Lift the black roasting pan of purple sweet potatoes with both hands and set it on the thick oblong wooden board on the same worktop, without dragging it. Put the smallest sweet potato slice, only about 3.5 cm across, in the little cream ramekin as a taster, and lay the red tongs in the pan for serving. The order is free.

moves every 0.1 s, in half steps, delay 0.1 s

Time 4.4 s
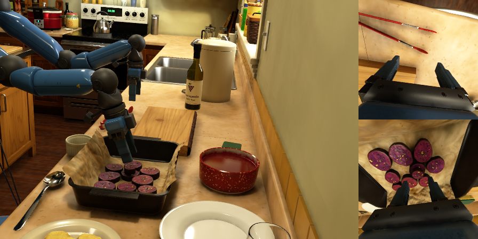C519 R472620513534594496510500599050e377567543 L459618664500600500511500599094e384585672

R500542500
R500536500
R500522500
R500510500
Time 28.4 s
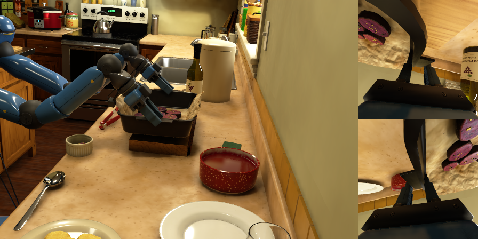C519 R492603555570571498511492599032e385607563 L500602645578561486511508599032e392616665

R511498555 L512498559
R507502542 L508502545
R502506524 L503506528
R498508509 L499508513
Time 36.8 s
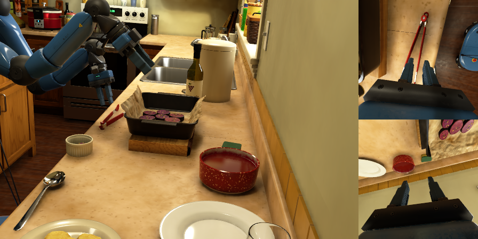C519 R481561551570571498510493599050e380571561 L433622641526594476405529512026e353611670

hold
hold
hold
hold
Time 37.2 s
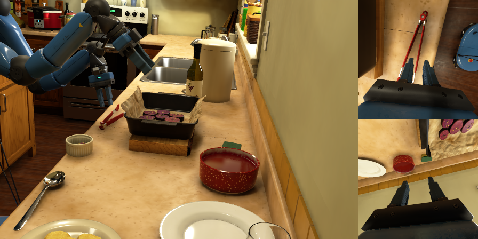C519 R481561552570571498510493599050e380571561 L433622641524594476405528512026e353611670

L503510497
L507522494
L510538489
L511546487
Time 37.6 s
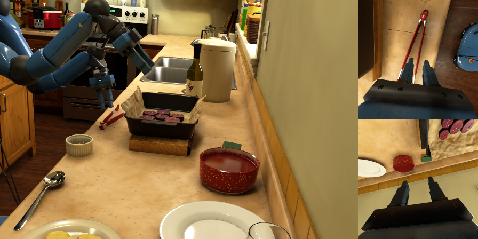C519 R481561551570571498510493599050e380571561 L434627640524594476405528512026e352611670

L510540491500502500500
L507526494
L503512497
hold
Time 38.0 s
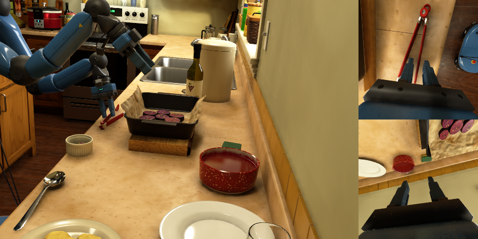C519 R481561551570571498510493599050e380571561 L436634638524594476405527513026e351612670

hold
L500498500500500500474
hold
hold
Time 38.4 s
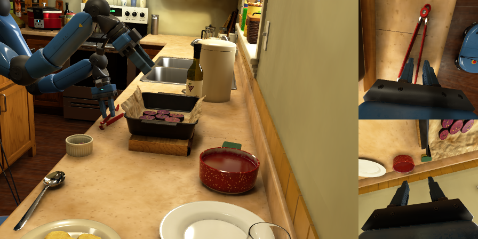C519 R481561551570571498510493599050e380571561 L436634638524594476405527513024e351612670

hold
hold
hold
hold
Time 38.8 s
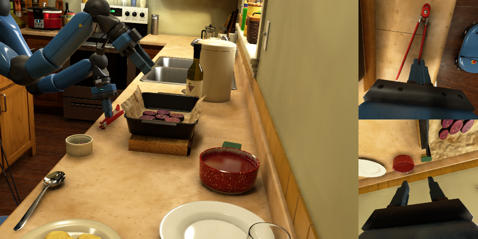C519 R481561551570571498510493599050e380571561 L436634638524594476405527513003e352612670

hold
L497488503
L493472506499500498500
L496444507498498492500
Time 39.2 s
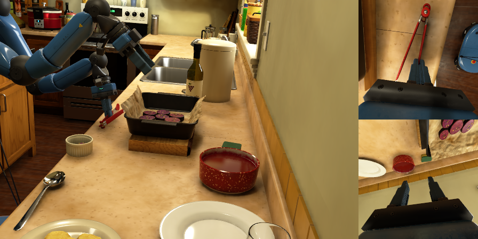C519 R481561551570571498510493599050e380571561 L435631639524594476405528513003e352612670

L497420505496498485500
L501404502492498479500
L506396498491496473500
L516396492491494475500
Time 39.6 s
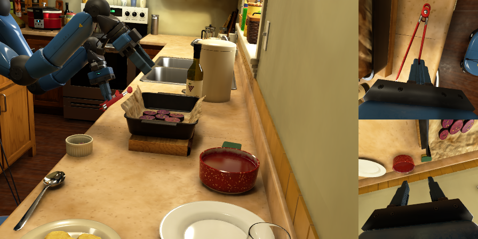C519 R481561551570571498510493599050e380571561 L436610639539587472410543508003e353611670

L530404482493494481500
L551424468496494491500
L569450457501496502500
L578470450503496512500
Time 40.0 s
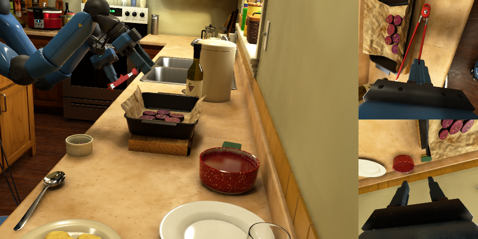C519 R481561552570571498510493599050e380571561 L446594633546584471413549503003e366602665

L581484447505496517500
L581490445505496519500
L579490448505494517500
L571496454504494515500
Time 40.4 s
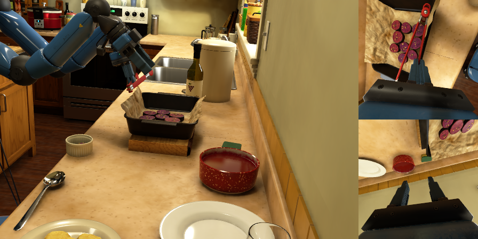C519 R481561551570571498510493599050e380571561 L465591621534591476407536502003e382582656

L560502459504496514500
L553514465503496512500
L544538472503496510500
L532556479502498508500
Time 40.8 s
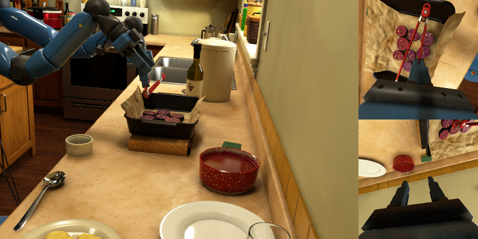C519 R481561551570571498510493599050e379571561 L477595613525594479403526499003e390562651

L516550490501498504500
L503532497
L498516501
hold
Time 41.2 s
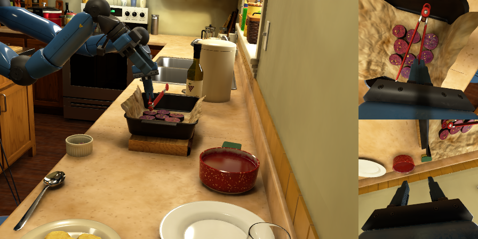C519 R481561551570571498510493599050e380571561 L479603611524595479403524499003e391559650

hold
hold
L498508501
L498518501
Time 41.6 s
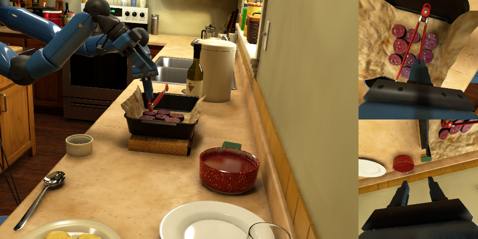C519 R481561551570571498510493599050e380571561 L479604611524595480403524499003e391560650

L498530501
L499538502
L499544502501500502500
L498542501
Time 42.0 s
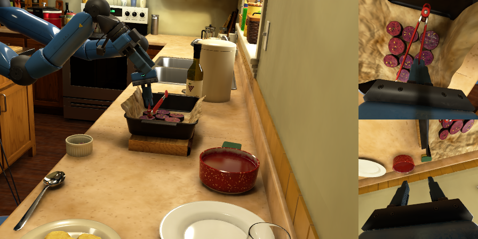C519 R481561551570571498510493599050e380571561 L479612611523595480403523499003e390561651

L500532500
L498522501500498500522
L498508501
L498502501500500500500
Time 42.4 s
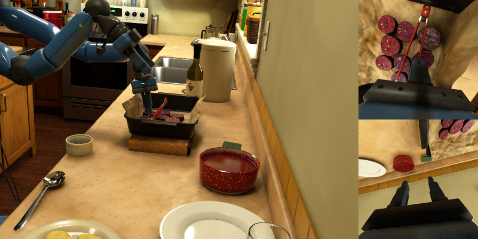C519 R481561551570571498510493599050e380571561 L479618611522595480403522498010e390562651

hold
hold
hold
hold
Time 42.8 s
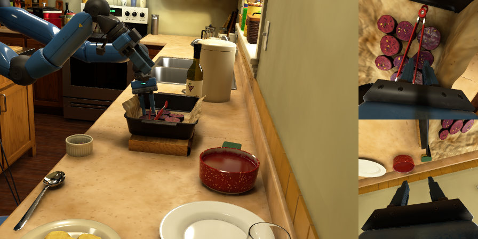C519 R481561551570571498510493599050e380571561 L479618611522595480403522498025e390561651

hold
L498486501
L494468500
L490444501
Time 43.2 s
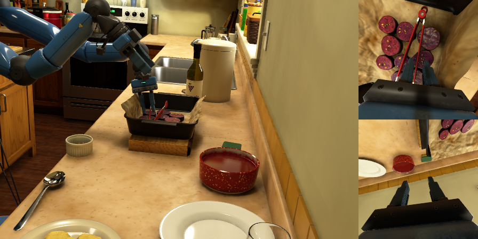C519 R481561551570571498510493599050e380571561 L478615611522595480403522498025e390563651

L484424502
L477410508
L468408513499500498540
L460414521499500496540
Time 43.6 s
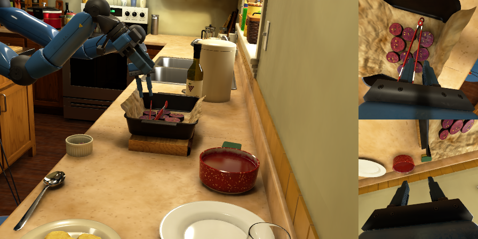C519 R481561551570571498510493599050e380571561 L473596613524595479403524498025e389566651

L457430526499500496540
L466452521499500498539
L479472514
L491488506
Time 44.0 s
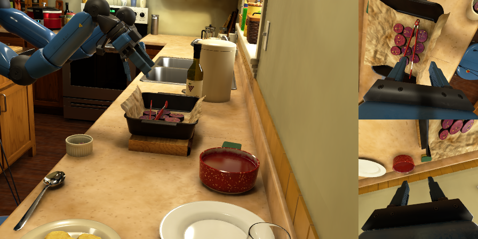C519 R481561552570571498510493599050e380571561 L466584617526594479403526498069e387571653

hold
L500498500
hold
hold
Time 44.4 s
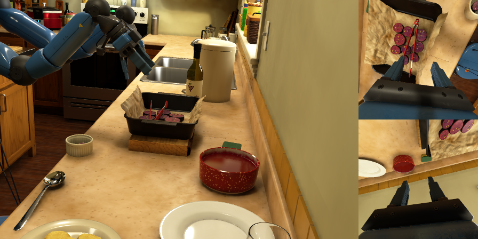C519 R481561551570571498510493599050e380571561 L466584618525594479403526498069e387571653

hold
hold
L500500500
hold
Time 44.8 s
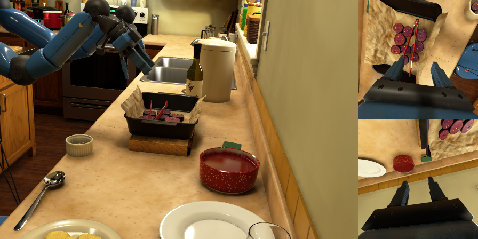C519 R481561551570571498510493599050e380571561 L466584618525594479403525498069e387571653

hold
hold
hold
hold
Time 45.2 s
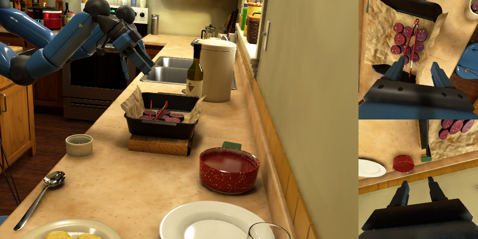C519 R481561551570571498510493599050e380571561 L466584618525594479403525498069e387571653

hold
hold
hold
hold
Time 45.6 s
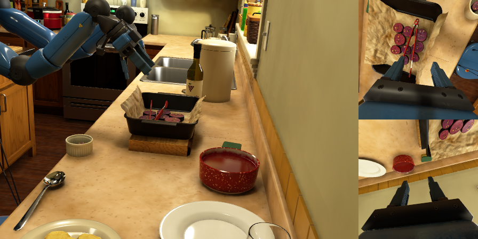C519 R481561551570571498510493599050e380571561 L466584618525594479403525498069e387571653

hold
hold
hold
hold
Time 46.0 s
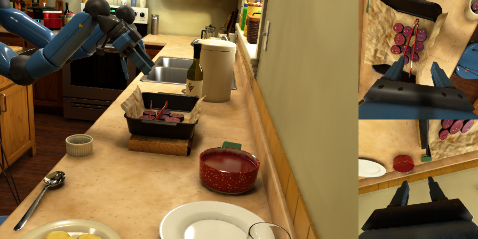C519 R481561551570571498510493599050e380571561 L466584618525594479403525498069e387571653

done
